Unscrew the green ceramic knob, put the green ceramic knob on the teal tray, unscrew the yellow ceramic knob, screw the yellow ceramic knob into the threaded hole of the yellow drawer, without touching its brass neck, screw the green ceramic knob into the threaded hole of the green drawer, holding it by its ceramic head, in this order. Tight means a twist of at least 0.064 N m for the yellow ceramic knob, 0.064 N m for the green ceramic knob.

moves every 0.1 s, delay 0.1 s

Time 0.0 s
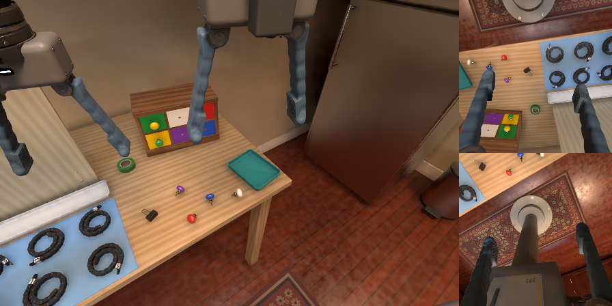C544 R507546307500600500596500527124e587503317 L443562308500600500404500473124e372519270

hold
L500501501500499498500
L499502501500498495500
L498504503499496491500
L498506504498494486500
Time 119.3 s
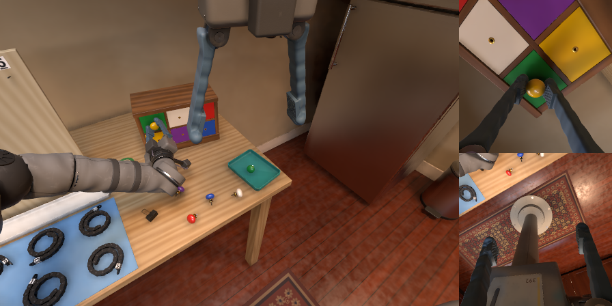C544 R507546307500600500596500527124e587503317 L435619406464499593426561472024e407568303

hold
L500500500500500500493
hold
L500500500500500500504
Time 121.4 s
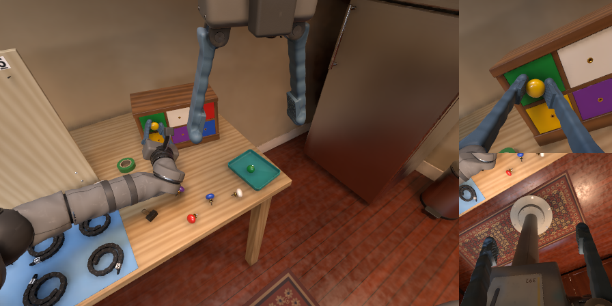C544 R507546307500600500596500527124e587503317 L435619406464501593586538533024e400595290

L500500501524500438500e506527485
L500500501524500439500e508526485
L500500501523500439500e510526486
L500500501523500439500e511525486
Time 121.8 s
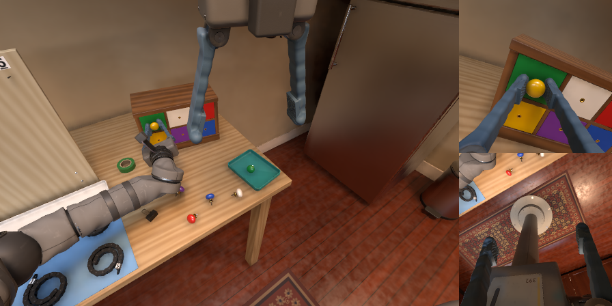C544 R507546307500600500596500527124e587503317 L435619407465501594585457532024e403605284

L500500501523500439500e513525486
L500500501523499439500e515524486
L500500501523499438500e517524486
L500500501523500438500e518523486
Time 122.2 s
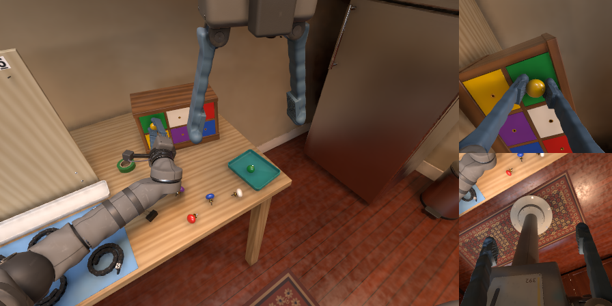C544 R507546307500600500596500527124e587503317 L435619407465500594537408514024e406612280

L500500501523500439500e520522486
L500500501523500439500e521521487
L500500501523500439500e523520487
L500500501522500442500e523518488
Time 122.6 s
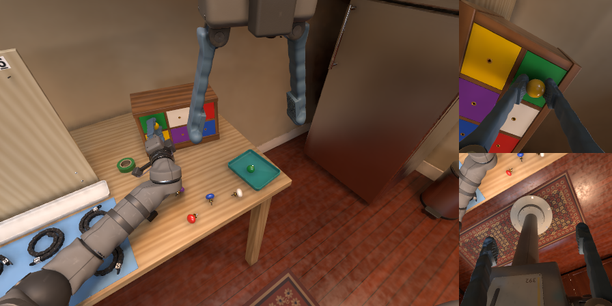C544 R507546307500600500596500527124e587503317 L435619407465500594462409486024e413620275

L500500501515500458500
L500500501508500477511
hold
hold
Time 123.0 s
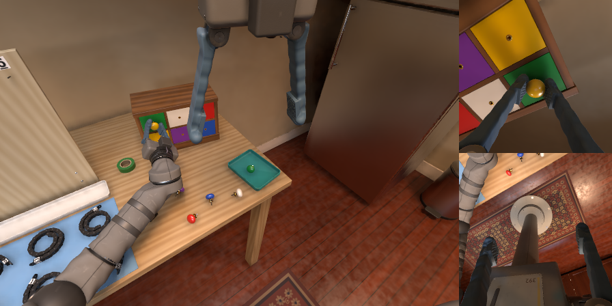C544 R507546307500600500596500527124e587503317 L435619407465499594425441472027e419625271

hold
L501501500498500504500
L500501500491500522500
L500500500484500542500
